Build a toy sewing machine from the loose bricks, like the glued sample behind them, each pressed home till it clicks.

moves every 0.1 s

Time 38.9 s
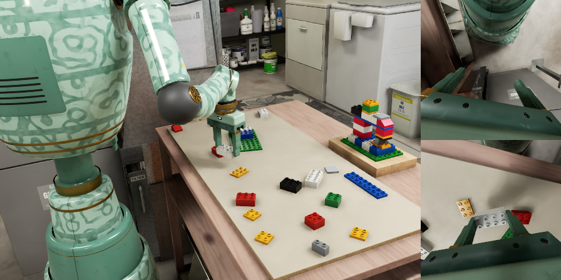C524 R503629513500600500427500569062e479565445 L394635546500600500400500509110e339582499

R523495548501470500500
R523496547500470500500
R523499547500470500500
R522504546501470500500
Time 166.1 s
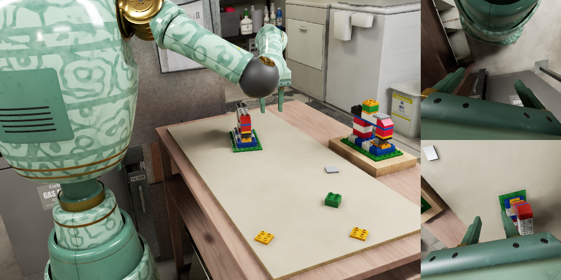C524 R540609532500600500400500498043e521560465 L394654546500600500400500509110e338602500

R529518460e476521482
R529518460500501499500
R529518460
R528518460
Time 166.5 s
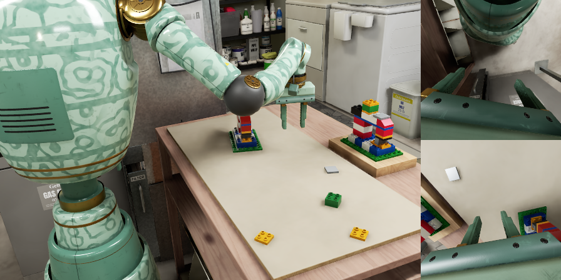C524 R554617515500600500400500499043e512568458 L394654546500600500400500509110e338602500

R528518460
R529518460
R529518460500501500500
R528518461
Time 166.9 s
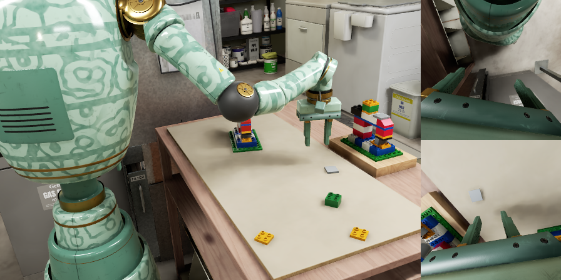C524 R567624498500600500400500500043e508571457 L394654546500600500400500509110e338602500

R523519467499501499500
R517518475
R509513485e499505506
hold
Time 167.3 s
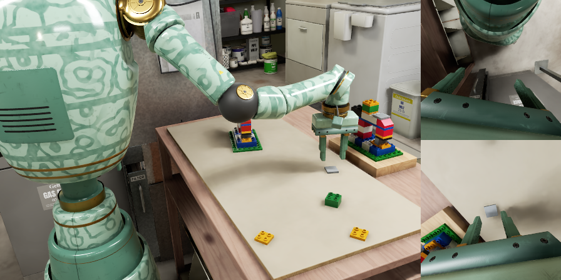C524 R574630489500600500400500501043e508572459 L394654546500600500400500509110e338602500

hold
hold
R500515500
R500528500
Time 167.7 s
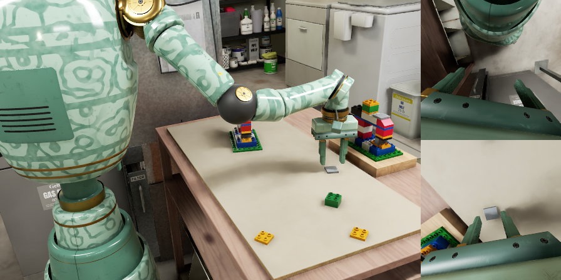C524 R574635489501600499400501501043e508573460 L394654546500600500400500509110e338601500

R500522500
R500509500
hold
hold
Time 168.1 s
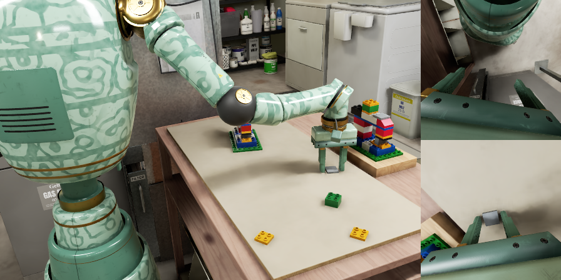C524 R574639489501600499400501501043e507575462 L394654546500600500400500509110e338601500

R500499500500500500480
hold
hold
hold
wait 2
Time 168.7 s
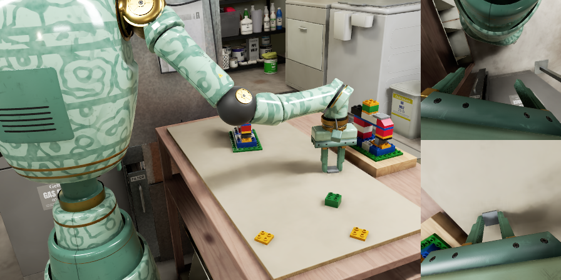C524 R574639489501600499400501501031e507575462 L394654546500600500400500509110e338601500

R496492504500500500490
R491484509
R482480517
R474479525
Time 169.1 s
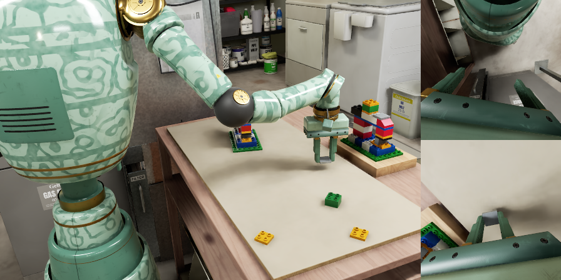C524 R568632495502600499400502501031e506575459 L394654546500600500400500509110e338601500

R470479529500499501500
R468480530e496500495
R467481531501499501500
R468482531
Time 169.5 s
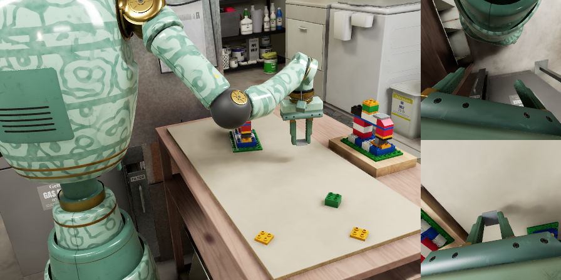C524 R554623508502600500400502500031e504574456 L394654546500600500400500509110e338602500

R468481532
R468481531501499502500
R468481531
R469481531500499501500e517488507
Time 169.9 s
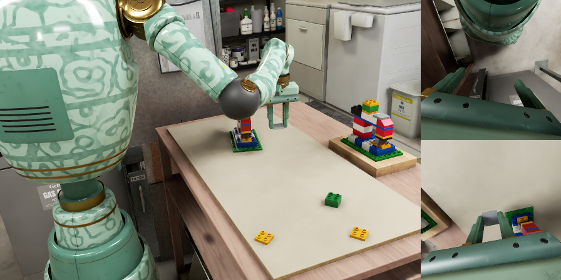C524 R540614521501600500400501499031e509569455 L394654546500600500400500509110e338602500

R469481532
R468481532501499501500
R467483532
R469488531e522486523
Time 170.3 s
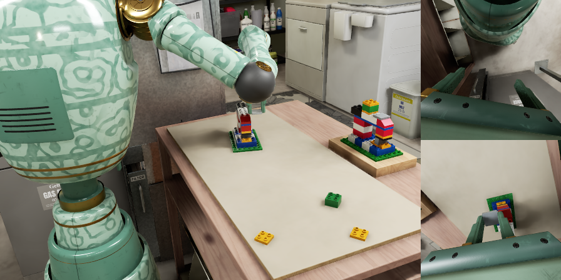C524 R525607535501600501400501497031e518562462 L394654546500600500400500509110e338602500

R474499526e515494522
R481510519501499500500e506503517
R490512511e500507509
R497509504e497507503
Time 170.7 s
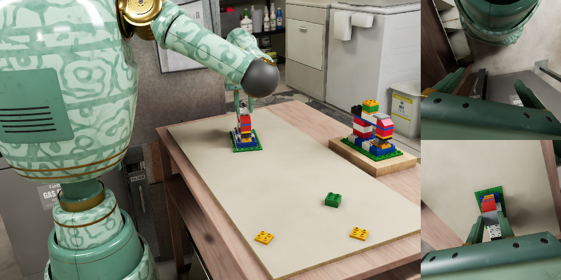C524 R518611542501600501400501497031e522562469 L394654546500600500400500509110e338602500

R500505500500500501500
hold
hold
R501501498499500500500
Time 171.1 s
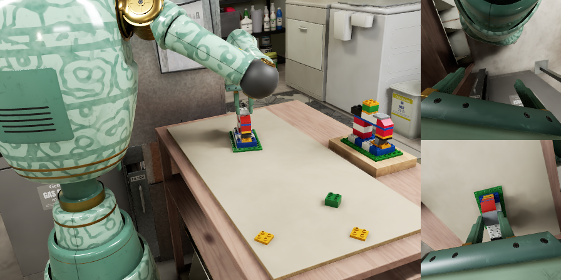C524 R518611542500600501400500496031e522562470 L394654546500600500400500509110e338602500

R502501498498500500500
R501500500
R500500501
R499500500
